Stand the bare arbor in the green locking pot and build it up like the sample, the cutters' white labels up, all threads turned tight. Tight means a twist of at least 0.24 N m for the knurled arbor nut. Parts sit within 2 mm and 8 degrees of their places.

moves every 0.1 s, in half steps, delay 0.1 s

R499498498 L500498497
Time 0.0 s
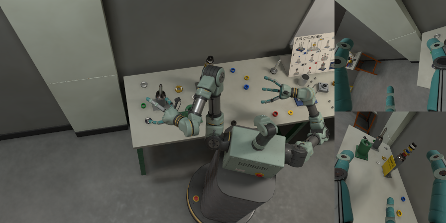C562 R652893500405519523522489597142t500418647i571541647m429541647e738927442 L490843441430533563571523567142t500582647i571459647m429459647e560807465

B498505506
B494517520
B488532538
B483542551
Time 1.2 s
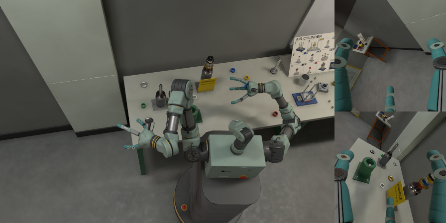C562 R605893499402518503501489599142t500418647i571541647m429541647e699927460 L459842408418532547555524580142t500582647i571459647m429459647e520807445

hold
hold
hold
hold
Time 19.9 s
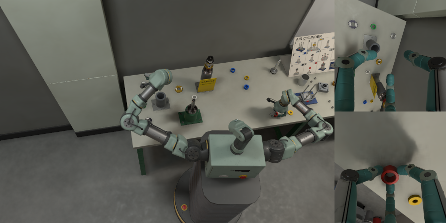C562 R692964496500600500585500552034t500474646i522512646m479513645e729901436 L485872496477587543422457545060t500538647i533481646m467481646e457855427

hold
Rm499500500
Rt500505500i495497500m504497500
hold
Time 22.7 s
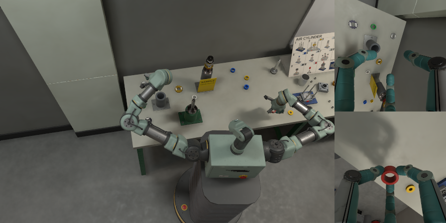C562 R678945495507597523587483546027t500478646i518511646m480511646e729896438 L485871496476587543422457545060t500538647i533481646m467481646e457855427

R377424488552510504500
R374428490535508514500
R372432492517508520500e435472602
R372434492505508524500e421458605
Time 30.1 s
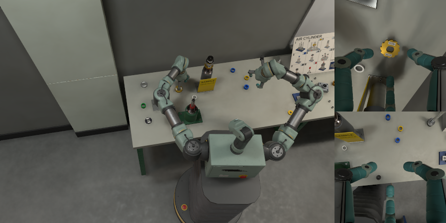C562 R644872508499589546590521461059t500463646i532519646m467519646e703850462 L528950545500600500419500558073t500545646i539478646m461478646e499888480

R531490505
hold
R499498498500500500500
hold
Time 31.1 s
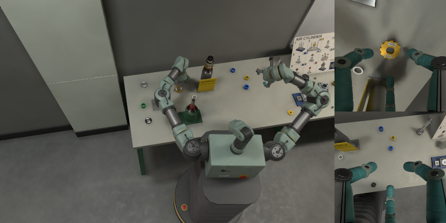C562 R647871509500587549589522461059t500463646i532519646m467519646e706851459 L528950545500600501419500559073t500545646i539478646m461478646e498888480

L500496497
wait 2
L500516497500498500500
L500538497
L500558497
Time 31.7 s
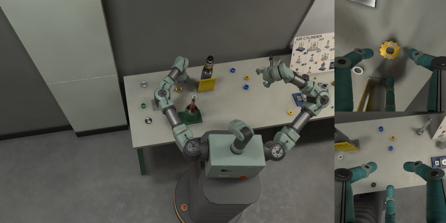C562 R647871509500587549589522461059t500463646i532519646m467519646e706851459 L528951545500600501419500558073t500545646i539478646m461478646e499889480

L500562497500498500500
L500554497
L499540496
R500496497 L499522496500500500500
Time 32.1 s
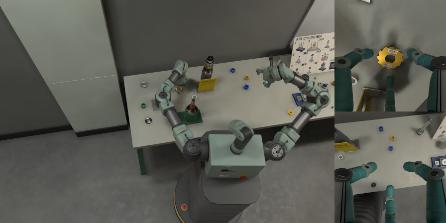C562 R647871509500587549589522461059t500463646i532519646m467519646e706851459 L528963545500600500418500557073t500545646i539478646m461478646e500896480

hold
hold
hold
Lt500496500i497502500m504502500
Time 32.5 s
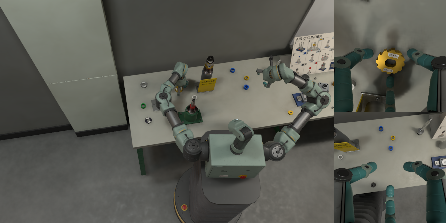C562 R648871509500587549589522461059t500463646i532519646m467519646e706851459 L528964545500600500418500557073t500545646i538478646m461478646e500896480

Lt500495500i496502500
Lt500495500m504502500
Lt500495500i496502500m504502500
Lt500495500i496502500m504502500
Lt500495500i496502500m504502500
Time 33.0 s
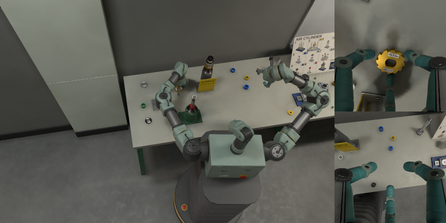C562 R648871509500587549589522461059t500463646i532519646m467519646e706851459 L528964545500600500418500557063t500538647i535480646m465480646e500896480

Lt500495500i496502500m504502500
Lt500501500i496502500m504502500
Li496502500m504503500
Lt500502500i496502500m504503500
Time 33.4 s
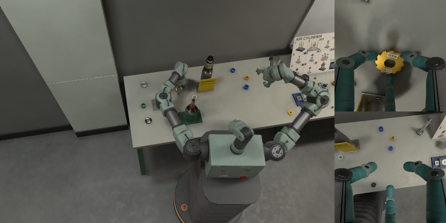C562 R647871509500587549589522461059t500463646i532519646m467519646e706851459 L528964545500600500418500557055t500535647i531482646m469482646e500896480

Li501500500m504502500
Lt500496499i496503499m504502499
Lt500488497i487508496m513507496
Lt500482494i478512491m521512491
Lt500482494i477513490m523513490
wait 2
L500478497500502500500
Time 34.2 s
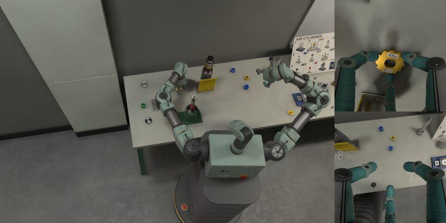C562 R648871509500587549589522461059t500463646i532519646m467519646e706851459 L528965545500600500418500557050t500533646i529483646m472484646e500896480

L500456497503506500500
L501422494514516502500
L502402489525526504500
L503390480540534508500
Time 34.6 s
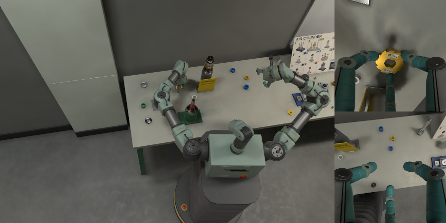C562 R647871509500587549589522461059t500463646i532519646m467519646e706851459 L528954545499600507423495564050t500533646i529483646m473484646e495890478

L506388474550540511500
L510386463553546515500
L514382455554552520500
L519378444542560527500
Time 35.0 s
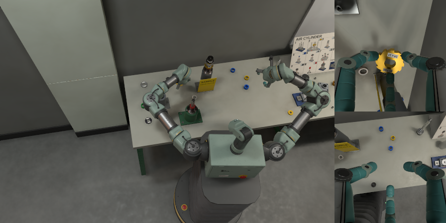C562 R647871509500587549589522461059t500463646i532519646m467519646e706851459 L530933540497592540446465576050t500533646i529483646m473484646e480882468

L522378435525564531500
L528380423508568534500
L530386412496568535500
L534398404482568533500
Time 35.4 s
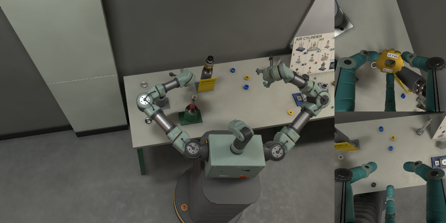C562 R647871509500587549589522461059t500463646i532519646m467519646e706851459 L534911527499586551490449586050t500533646i529483646m473484646e475868461

L533410399466566528500
L536424397449562522500
L538436393440558516500
L539454395441550511500
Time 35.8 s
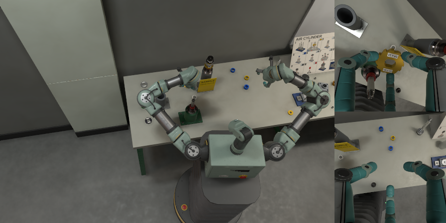C562 R647871509500587549589522461059t500463646i532519646m467519646e706851459 L540897508500596527533475591050t500533646i529483646m473484646e479853460

L539470397448544506500
L531492413462532503500
L523510436477522502500
L512514462490512500500
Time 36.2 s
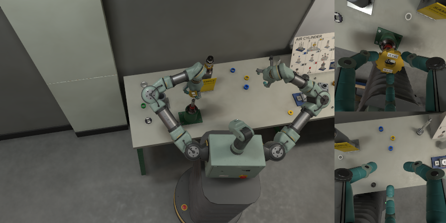C562 R648871509500587549589522461059t500463646i532519646m467519646e706851459 L546895491500600502554498584050t500533646i529483646m473484646e483848461

L504508482
hold
hold
hold
hold
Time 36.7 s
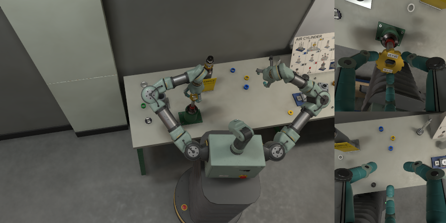C562 R647871509500587549589522461059t500463646i532519646m467519646e706851459 L547896489501600500555500583050t500533646i529483646m473484646e483849461

hold
L502498499
hold
hold
L500498497i477512491m522512490
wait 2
L498510497
L498526497500502500500
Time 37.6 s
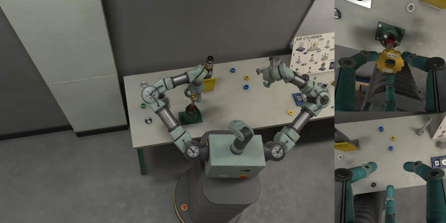C562 R647871509500587549589522461059t500463646i532519646m467519646e706851459 L547896489501600500555500583050t500533646i529483646m472484646e483850462

L499536496
L500538497
L500534497
L499530498
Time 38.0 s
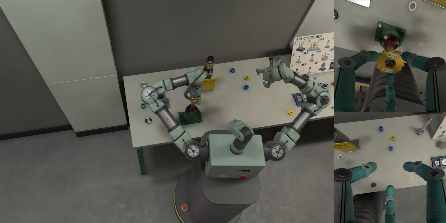C562 R647871509500587549589522461059t500463646i532519646m467519646e706851459 L547903489501600500556500583050t500533646i529483646m472484646e482854463

L499536496
L499548496
L500560497
L499562498
